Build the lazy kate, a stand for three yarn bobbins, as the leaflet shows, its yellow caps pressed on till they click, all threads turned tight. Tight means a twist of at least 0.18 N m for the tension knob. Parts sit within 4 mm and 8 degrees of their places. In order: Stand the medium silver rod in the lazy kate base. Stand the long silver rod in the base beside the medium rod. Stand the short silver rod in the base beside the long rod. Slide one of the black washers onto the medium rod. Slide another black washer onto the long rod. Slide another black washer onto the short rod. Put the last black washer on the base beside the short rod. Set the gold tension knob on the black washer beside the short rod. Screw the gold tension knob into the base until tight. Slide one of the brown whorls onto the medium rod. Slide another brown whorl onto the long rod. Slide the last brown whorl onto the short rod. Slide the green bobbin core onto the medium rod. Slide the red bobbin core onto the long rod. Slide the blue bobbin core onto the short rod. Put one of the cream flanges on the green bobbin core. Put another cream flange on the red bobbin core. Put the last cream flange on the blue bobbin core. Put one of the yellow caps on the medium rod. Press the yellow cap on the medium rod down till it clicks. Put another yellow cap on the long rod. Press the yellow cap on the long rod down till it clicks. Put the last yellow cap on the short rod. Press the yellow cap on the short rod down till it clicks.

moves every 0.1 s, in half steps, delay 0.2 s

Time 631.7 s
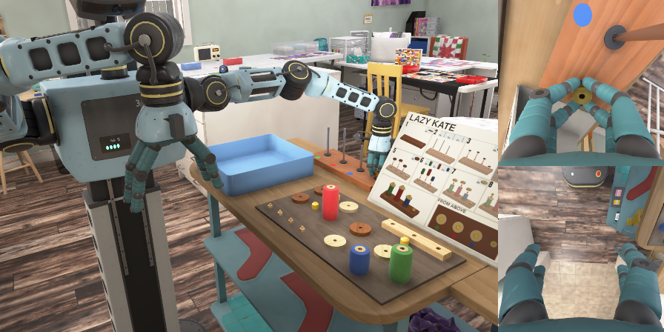C522 R472566391500600500585500553112t519434631i519566631m481566631r481434631e397523403 L606637559500600499556501583006t519512631i519489631m481490631r481512631e534555554

Lt500499500
L496498501501474499500i500501500m500501500
L496498501501430499500
L496498501500390500500
L497498503500370500500
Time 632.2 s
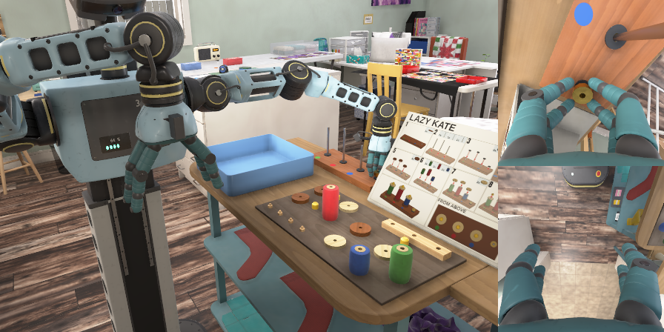C522 R472566391500600500585500553112t519434631i519566631m481566631r481434631e397523403 L606637559500600500553500585018t519518631i519483631m481482631r481517631e534555554

L497498503500362500500
L497498503500360500500
L496498501500360500500
L496498501500360500500
L496498501500384500500
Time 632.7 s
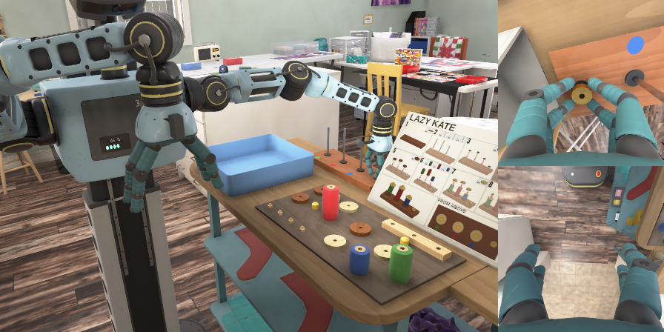C522 R472566391500600500585500553112t519434631i519566631m481566631r481434631e397523403 L606637559500600500465500594017t519517631i519483631m481483631r481517631e534556553

L496498501499430499500
L496498501499470499500
hold
Lt500496500i500504500m500505500r500496500
hold
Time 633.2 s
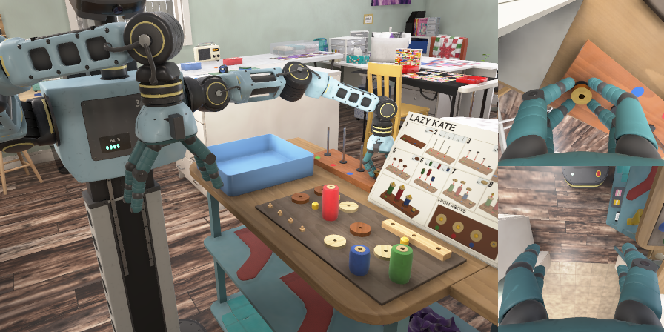C522 R472566391500600500585500553112t519434631i519566631m481566631r481434631e397523403 L606637559500600500412500547017t519517631i519483631m481483631r481517631e534556553

Lt500496500i500504500m500505500r500496500
Lt500496500i500504500m500505500r500496500
Lt500496500i500504500m500505500r500496500
Lt500495500i500504500m500505500r500496500
Lt500495500i500505500m500505500r500495500
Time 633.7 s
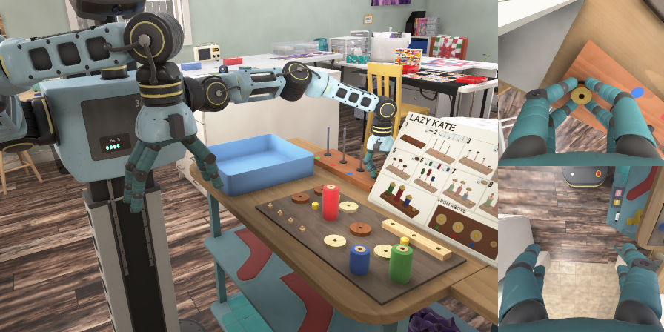C522 R472566391500600500585500553112t519434631i519566631m481566631r481434631e397523403 L606637559500600500412500547008t519512631i519488631m481489631r481512631e534556553

Lt500495500i500505500m500505500r500495500
Lt500495500i500506500r500495500
Lt500496498i500505498m500505498r500496498
Lt500492496i500510495m500511495r500490495
Lt499489495i500515493m500516492r500485493
L496498499500524500500i500515493m500516492r500485493
L496496499500568500500m500514493
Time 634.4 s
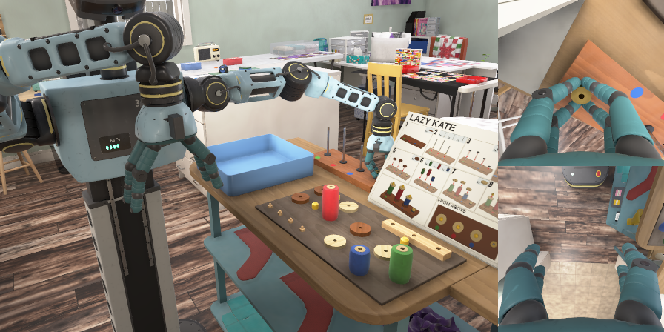C522 R472566391500600500585500553112t519434631i519566631m481566631r481434631e397523403 L606637559500600500412500547000t519507631i519493631m481494632r481508631e534556553

L496496499500610500500t499492496i500512494m500511494r500489495
L496496499500632500500t499494497i500510495m500509495r500491496
L496496499501638499500t499493497i500511495m500511495r500489495
L493496499501640499500t499492496i500513494m500512494r500488494
L493496499500640500500r500487494
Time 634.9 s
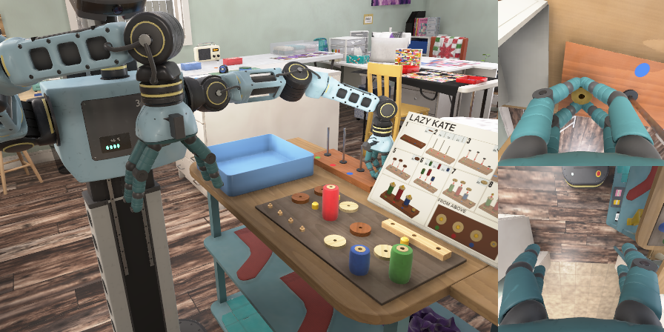C522 R472566391500600500585500553112t519434631i519566631m481566631r481434631e397523403 L606637559500600500447500585000t520505631i519494631m481497630r481506631e534557553

L493496499500640500500
L494496500500616500500t499494497i500511495m500510495r500489495
L494496500500572500500t499501499i500503498m500500498r500498498
Lt499509500i500493499m500490500r500507499
Lt499511500i500490500m500487500r500510500
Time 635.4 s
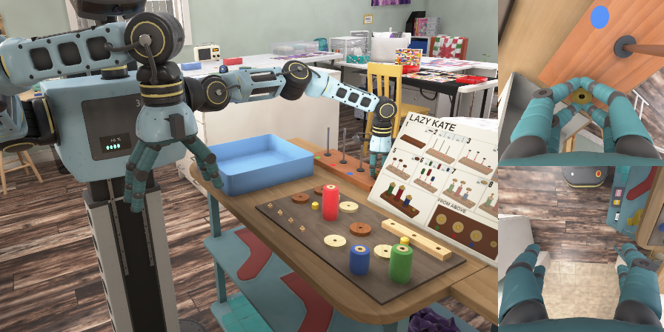C522 R472566391500600500585500553112t519434631i519566631m481566631r481434631e397523403 L606637559500600500544500590000t520505630i519494631m481497630r481506631e533555554

Lt499511501i500489501m500486501r500510501
Lt499508501m500491501r500508501
Lt499503500i500497500m500497500r500503500
Lt500499500i500500499
L496498501500474500500i500501500m500501500r500499500
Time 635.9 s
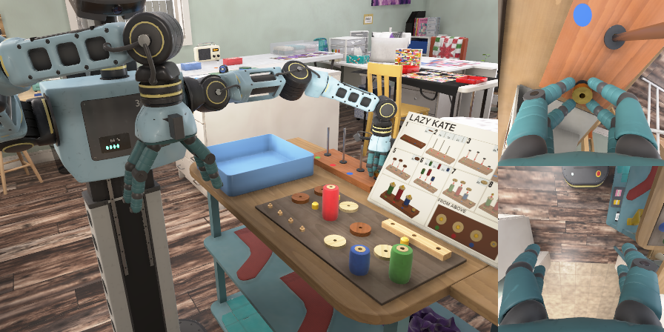C522 R472566391500600500585500553112t519434631i519566631m481566631r481434631e397523403 L606637559500600500556500583018t519518631i519483631m481483631r481517631e534556554

L497498500500430500500
L497498500500390500500t500499500
L497498500499370499500
L496498501499362499500
L496498501500360500500
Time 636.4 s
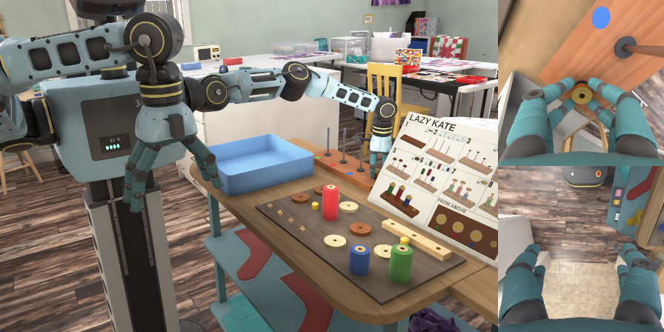C522 R472566391500600500585500553112t519434631i519566631m481566631r481434631e397523403 L606637559500600500526500597017t519517631i519483631m481483631r481517631e534556553

L496496501500360500500
L496498501500360500500
L496498501500384500500
L496498501500430500500
L496498501500470500500
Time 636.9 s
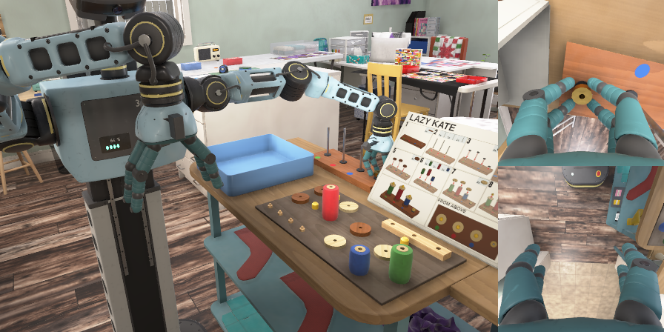C522 R472566391500600500585500553112t519434631i519566631m481566631r481434631e397523403 L606637559500600500430500571017t518517631i519483631m481483631r481517631e534556553

hold
Lt500495500i500506500m500505500r500495500
hold
Lt500495500i500506500m500505500r500495500
Lt500495500i500506500m500505500r500495500
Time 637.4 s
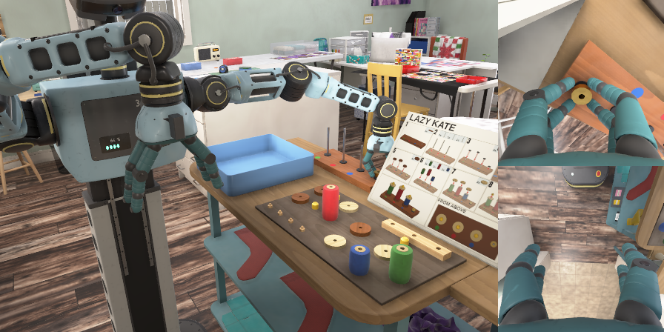C522 R472566391500600500585500553112t519434631i519566631m481566631r481434631e397523403 L606637559500600500411500547015t518515631i519485631m481484631r481516631e534557553

Lt500495500i500506500m500505500r500495500
Lt500495500i500506500m500505500r500495500
Lt500494500m500505500r500494500
Lt500497499i500505498m500503499r500496498
Lt500493497i500511495m500509496r500490496
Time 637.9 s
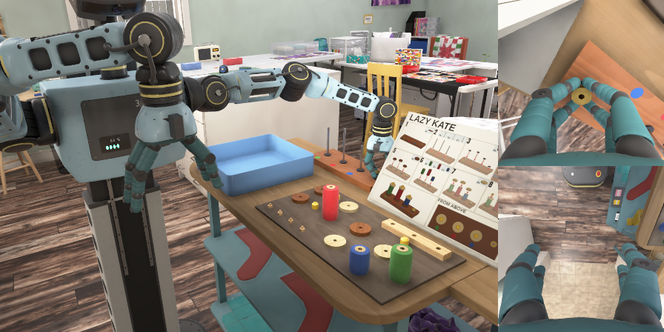C522 R472566391500600500585500553112t519434631i519566631m481566631r481434631e397523403 L606637559500600500412500547000t519508632i519492632m481491631r481510632e534557553

Lt500490495i500516492m500514493r500485493
L496496501500524500500t500489495i500516492m500515493r500484493
L496496499500568500500
L496496499500610500500t499494498i500511496m500508497r500491496
L496496499499632499500t499494498i500511495r500490496
L494496500499638499500t499493497i500513494m500509496r500488495
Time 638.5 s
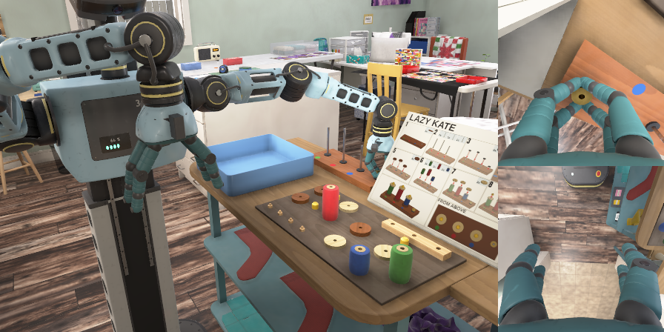C522 R472566391500600500585500553112t519434631i519566631m481566631r481434631e397523403 L606637559499600500419500559000t520505631i519495631m481496630r481506631e534557553

L494496500500640497500t499492496i500514493m500511495r500487494
L494496500501640499500
L494496500501640499500
L494496500500616500500m500511494r500486493
L496496499500572500500
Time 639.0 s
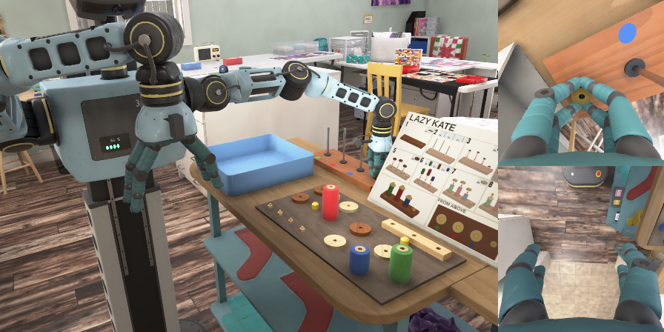C522 R472566391500600500585500553112t519434631i519566631m481566631r481434631e397523403 L606637559500600500507500600000t520504631i519495632m481496630r481506631e533556554

hold
hold
hold
hold
L496496499500496500500
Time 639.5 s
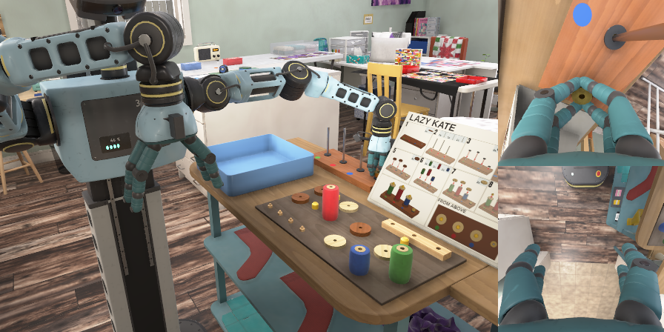C522 R472566391500600500585500553112t519434631i519566631m481566631r481434631e397523403 L606637559500600500556500583000t520504631i519495632m481497630r481506631e533556554

L496496499500490500500t499497498i500508495m500505497r500492496
L497496500500482500500t499506500i500497498m500495500r500502499
L497496500500470500500t499511501i500490500m500488501r500509500
L497496500500438500500t499511500i500489500m500487501r500510500
L496496499500406500500t499509500i500489500m500488501r500510500
L496500501500382500500t499504500i500492500m500495500r500505500
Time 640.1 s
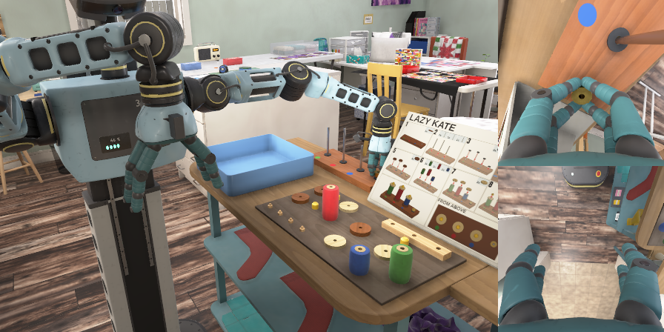C522 R472566391500600500585500553112t519434631i519566631m481566631r481434631e397523403 L606637559500600500548500588002t520510631i519492631m481492630r481509631e534556554

L496500501500372500500t499500500i500498500m500499500r500501500
L497498503500370500500t500499500i500501500m500501500
L496498501500370500500t500495500i500505500m500505500r500495500
L496498501501370499500m500505500
L496498501501378499500t500495500i500505500m500505500r500495500
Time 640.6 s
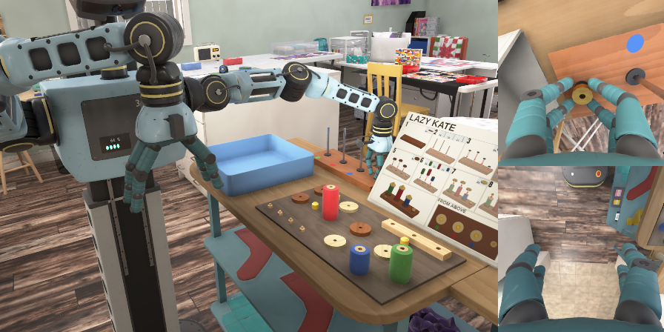C522 R472566391500600500585500553112t519434631i519566631m481566631r481434631e397523403 L606637559499600500469500595019t518517631i519482631m481483631r481517631e534557553

L496496501500414497500t500495500i500505500m500505500r500495500
L496496501499454499500t500501500i500505500m500505500r500495500
Lt500502500i500505500m500505500r500495500
L496498501500504500500i500505500m500505500r500495500
L496498499500546500500i500505500m500505500r500494500
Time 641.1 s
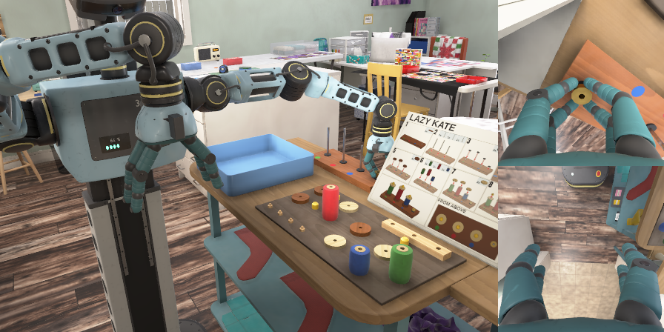C522 R472566391500600500585500553112t519434631i519566631m481566631r481434631e397523403 L606637559500600500412500548007t518512631i519489631m481490631r481510631e534556554

L496498499500592500500t500499500i500502499m500502499r500498499
L496498499500624500500t500495498i500507497m500506497r500493496
L494498500500636500500t500491497i500512495m500511495r500487494
L494498500500640500500t500491496i500514493m500513493r500485492
L494498500500640500500r500485493
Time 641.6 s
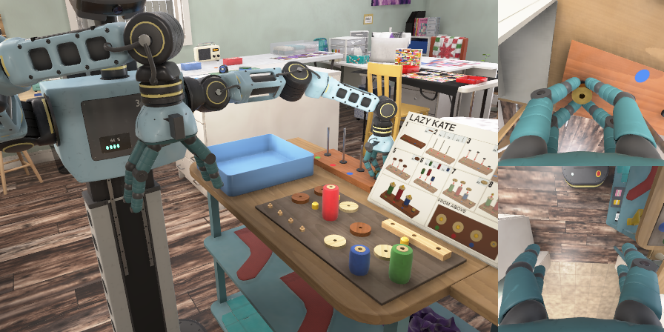C522 R472566391500600500585500553112t519434631i519566631m481566631r481434631e397523403 L606637559500600500438500579005t519512631i519492631m481494631r481508632e534556554

L494498500500640500500m500512494
L494496500500632500500t500495498r500487494
L494496500500590500500t500498499i500506496m500504497r500493496
L494496500500542500500t499504501i500497499m500494500r500503499
L494496500500502500500t499508502i500490501m500487502r500510501
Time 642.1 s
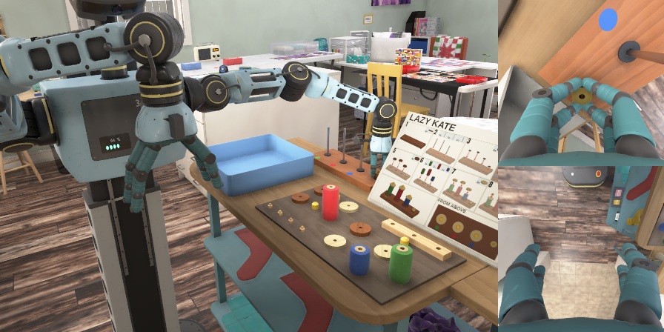C522 R472566391500600500585500553112t519434631i519566631m481566631r481434631e397523403 L606637559500600500536500593000t519508629i519494630m481497629r481506631e534556554

L496496499500476500500t499508502i500490501m500487502r500510501
L497496500501440499500t500507501i500490501m500488501r500510500
L497498500501406499500t500503500i500496500m500495500r500505500
L496498501499382499500t501500500i500499500m500499500r500501500
L496498501499372499500t500499500i500501500
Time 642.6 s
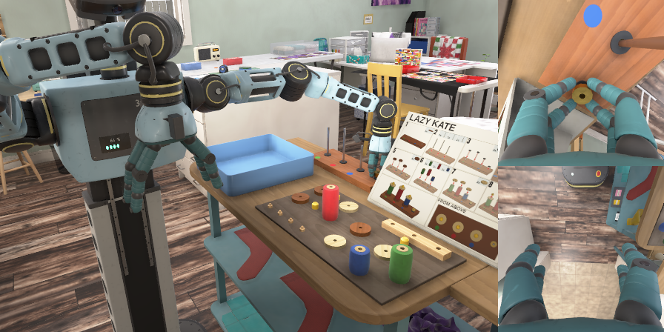C522 R472566391500600500585500553112t519434631i519566631m481566631r481434631e397523403 L606637559500600500540500592017t518517631i519484631m481484631r481516631e534556554

L497498503500370500500
L497498503500370500500t500495500i500505500m500505500r500495500
L496498501500370500500t500495500
L496498501500378500500t500495500i500505500m500505500r500495500
L496496501500414500500t500495500i500505500m500505500r500495500
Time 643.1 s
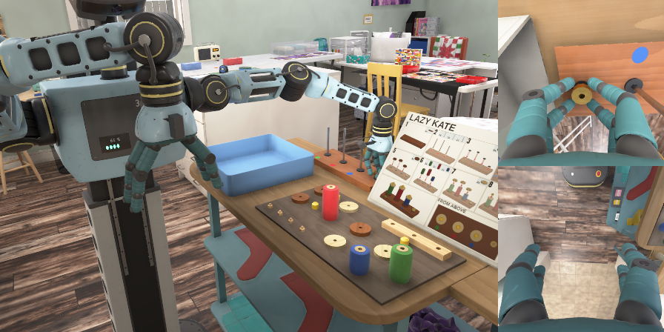C522 R472566391500600500585500553112t519434631i519566631m481566631r481434631e397523403 L606637559500600500451500587016t519516631i519484631m481484631r481516631e534557553

L496498501500454500500t499500500i500505500m500505500r500495500
Lt500501500i500505500m500505500r500495500
L497498500499504499500i500505500m500505500r500495500
L497498500499546499500t500499500i500503500m500503500
L496498499500592500500t500495498i500506497m500505497r500494497
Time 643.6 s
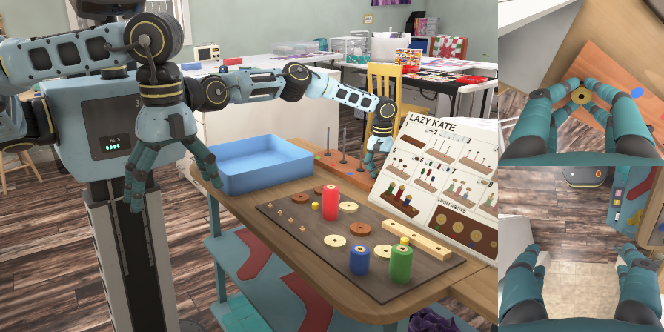C522 R472566391500600500585500553112t519434631i519566631m481566631r481434631e397523403 L606637559499600500411499546005t518512631i519491631m481491631r481510631e534557553

L496498499500624500500t500491497i500511495m500510495r500488494
L496498499500636500500t500490496i500514493m500513494r500485493
L494496500499640499500
L494496500500640497500
L494496500501640499500
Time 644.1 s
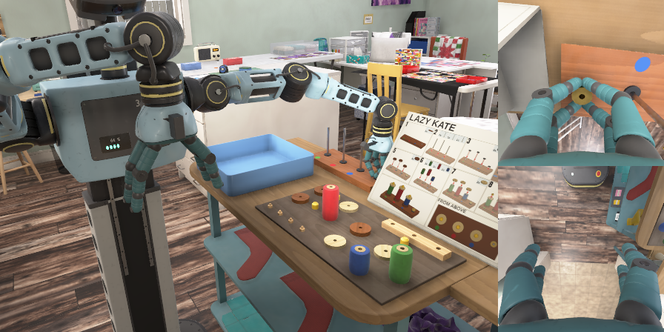C522 R472566391500600500585500553112t519434631i519566631m481566631r481434631e397523403 L606637559500600500456500590000t519508630i519494631m481495630r481508631e534557553

L494496500500632500500
L494496500500590500500t499498499i500506497m500505497r500492496
L496496499500542500500t499505500i500496499m500496499r500501498
L496496499500502500500t499509502i500490501m500489501r500508500
L497496500500476500500t499509502i500489501m500488501r500509500
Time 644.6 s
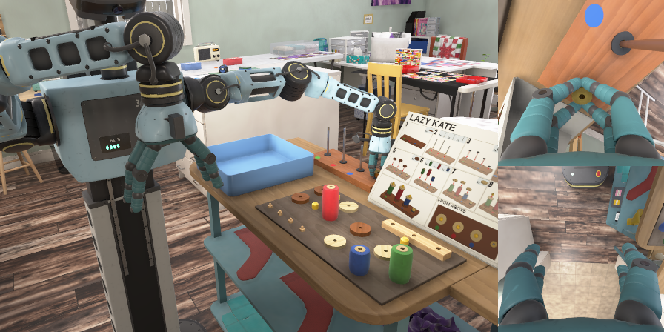C522 R472566391500600500585500553112t519434631i519566631m481566631r481434631e397523403 L606637559500600500548500588000t519507630i519494630m481495630r481508631e533556554

L497496500500440500500t499508501i500490501m500490501r500509500
L497498500500406500500t500505500i500496500m500496500r500504500
L496500501500382500500t500501500r500501500
L496500501500372500500t500499500i500501500r500499500
L496498501500370500500t500498500m500501500
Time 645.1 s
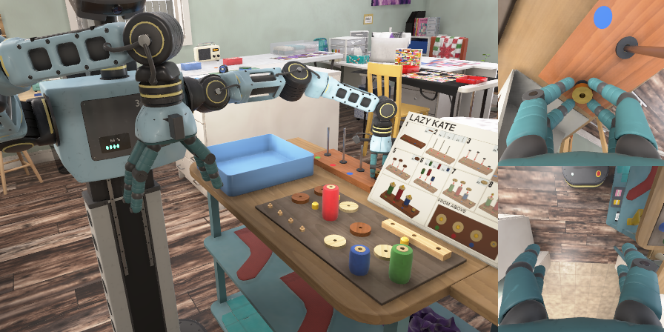C522 R472566391500600500585500553112t519434631i519566631m481566631r481434631e397523403 L606637559500600500525500597019t518518631i519483631m481483631r481517631e534556554

L496498501500370500500t500495500i500505500m500504500r500495500
L496498501500370500500t500495500i500505500
L496498501500378500500t500495500i500505500m500504500r500495500
L496498501500414500500t500495500i500505500m500504500r500495500
L496496501500454500500t501500500i500505500m500504500r500495500
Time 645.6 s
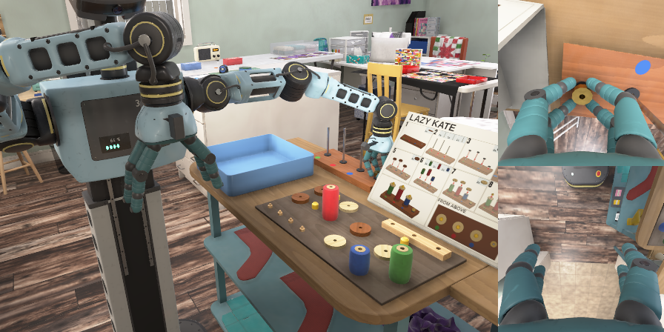C522 R472566391500600500585500553112t519434631i519566631m481566631r481434631e397523403 L606637559500600500435500576011t518514631i519486631m481486631r481514631e534557553

Lt500501500i500505500m500504500r500501500
L497496500499504499500i500505500m500505500
L497498500499546499500i500505500m500505500
L494498500500592500500m500505500
L494498500501624499500t500496499i500505498m500503499r500495499
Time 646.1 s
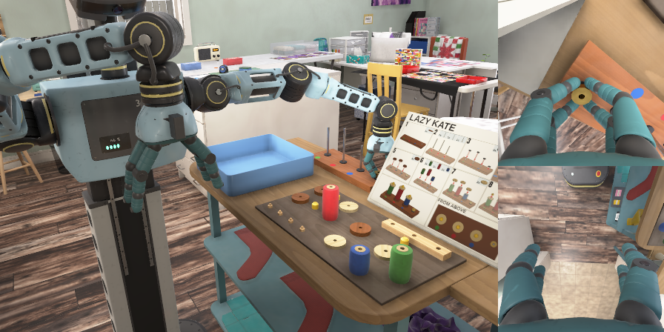C522 R472566391500600500585500553112t519434631i519566631m481566631r481434631e397523403 L606637559500600500412500547004t519512631i519492632m481491631r481511631e534557553

L494498500501636499500t500493497i500510495m500507496r500489496
L494498500500640500500t500490496i500514492m500512493r500485494
L494498500500640500500
L494496500500640500500m500510495
L494496500500632500500
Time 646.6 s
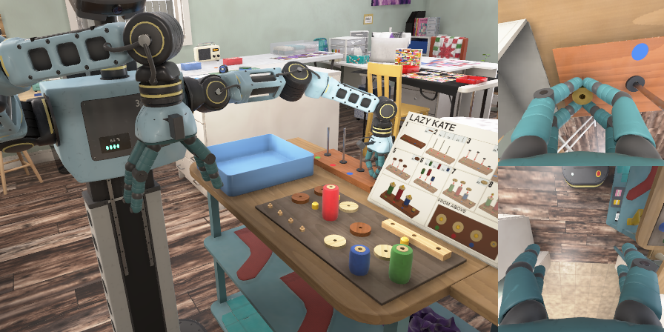C522 R472566391500600500585500553112t519434631i519566631m481566631r481434631e397523403 L606637559500600500475500597000t519509630i519495631m481495630r481509630e534556554

L494496500500594500500
L497496500500550500500
L497496500
hold
hold
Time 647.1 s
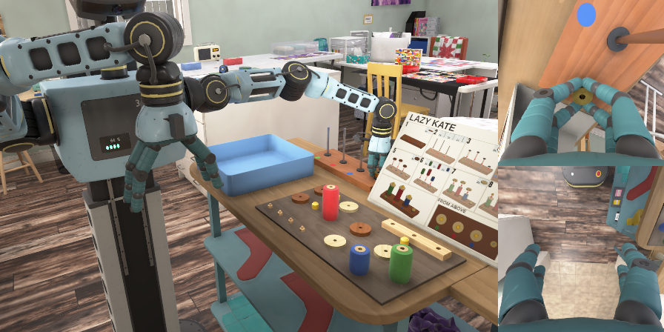C522 R472566391500600500585500553112t519434631i519566631m481566631r481434631e397523403 L606637559500600500554500584000t519508630i519495631m481496630r481509630e533556554

hold
L496496499500496500500t500495498i500511495m500508496r500490496
L496496499500490500500t499500500i500502498m500500499r500497498
L496496499499482499500t499506501i500492500m500491501r500505500
L497496500499472499500t499508501i500489500m500488501r500508501
L497496500500440500500t500508501i500488500m500488501r500508501
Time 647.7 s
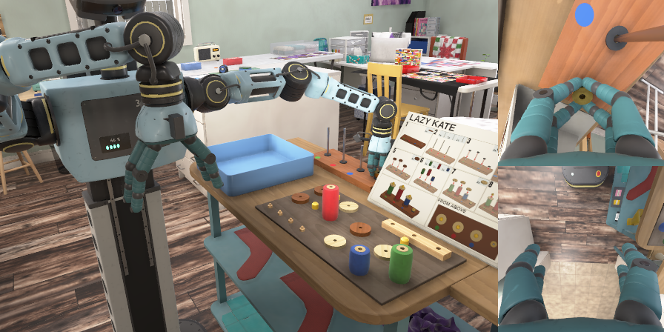C522 R472566391500600500585500553112t519434631i519566631m481566631r481434631e397523403 L606637559500600500553500585000t519509630i519494631m481494630r481509630e534557554

L497498500500406500500t500506501m500493501r500507501
L496500501500382500500t500502500i500497500m500498500r500502500
L496498501500372500500
L496498501500370500500t500499500i500501500
L496498501500370500500t500495500i500504500m500504500r500495500
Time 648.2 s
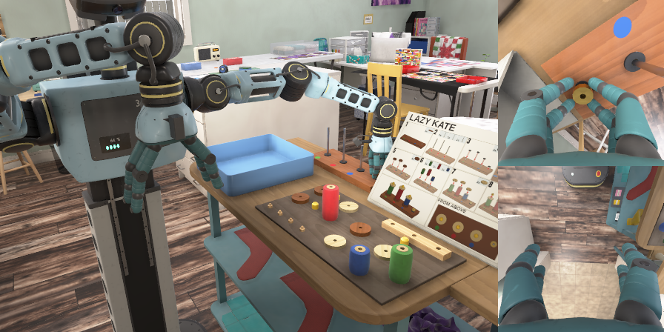C522 R472566391500600500585500553112t519434631i519566631m481566631r481434631e397523403 L606637559500600500498500600019t519518631i519482631m481483631r481517631e534556554

L496498501500370500500t500495500
L497498503500378500500t500494500i500504500m500504500r500495500
L497498503500414500500t500495500i500504500m500504500r500495500
L496498501500454500500t500494500i500504500m500504500r500501500
Lt500494500i500504500m500504500r500502500
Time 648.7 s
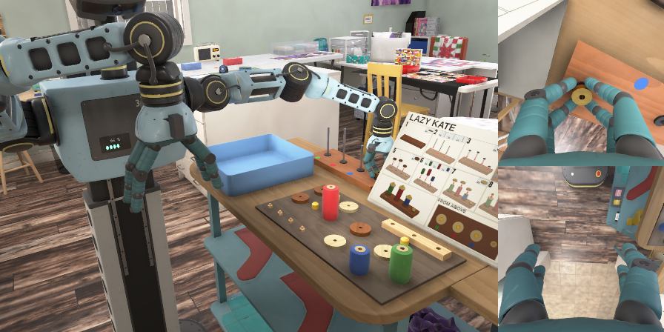C522 R472566391500600500585500553112t519434631i519566631m481566631r481434631e397523403 L606637559500600500418500557009t519512631i519486631m481487631r481512631e534557553

L494496500500504500500t500494499i500504500m500504500r500502500
L497496500500546500500t500496499i500504500m500505500
L497498500499592499500i500504500m500505500
L496498499499624499500i500505500m500505500
L494498500500636497500t499496498i500504498m500504498r500495498
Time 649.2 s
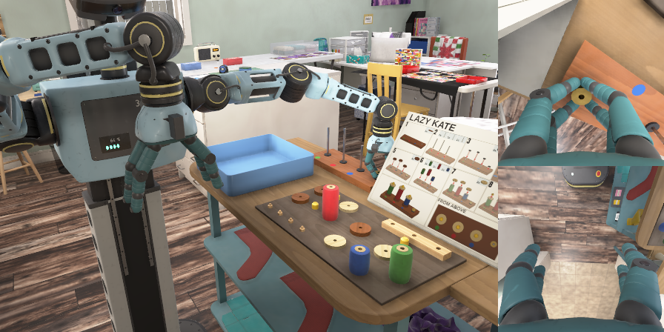C522 R472566391500600500585500553112t519434631i519566631m481566631r481434631e397523403 L606637559499600500419499559000t519506632i519491631m481492631r481513631e534557553

L494498500501640499500t499493497i500508496m500508496r500490497
L494498500500640500500t499490495i500512493m500511493r500487494
L494498500500640500500m500511494
L494496500500632500500m500510495r500490496
L496496499500590500500t499498498i500505497m500504497r500494497
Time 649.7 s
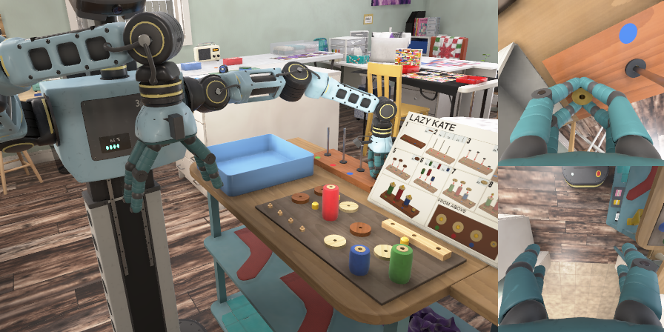C522 R472566391500600500585500553112t519434631i519566631m481566631r481434631e397523403 L606637559500600500506500600000t519504630i519494630m481495630r481510630e534557554

L496496499500542500500t499507500i500496500m500495500r500501500
L496496499500502500500t499513501i500490501m500489501r500506501
L496496499500476500500t499512501i500490501m500488501r500507501
L497496500500440500500t499510501i500491501m500489501r500507501
L497498500500404500500t499506501i500496501m500496501r500504501
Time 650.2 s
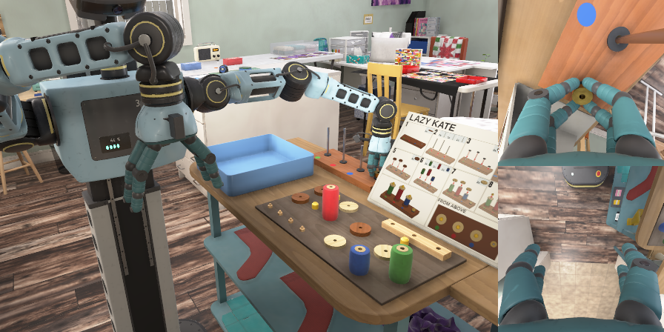C522 R472566391500600500585500553112t519434631i519566631m481566631r481434631e397523403 L606637559500600500550500586007t519512630i519488630m481489630r481512630e534557554

L497498503501382499500t500502500i500499500r500501500
L496498501501372499500t500499500m500501500
L496496501500370500500t500498500
L496498501499370499500t500495500i500505500m500505500r500496500
L496498501500370500500t500495500
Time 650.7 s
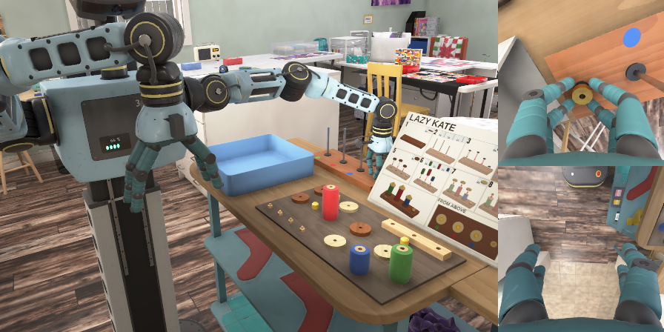C522 R472566391500600500585500553112t519434631i519566631m481566631r481434631e397523403 L606637559500600501478499598019t518518631i519483631m481483631r481517631e534556554

L497498503500378500500t500495500i500505500m500505500r500496500
L496498501500414500500t500495500i500505500m500505500r500496500
L496498501500454500500t500495500i500505500m500505500r500496500
Lt500501500i500505500m500501500r500501500
L496498501499504499500i500505500
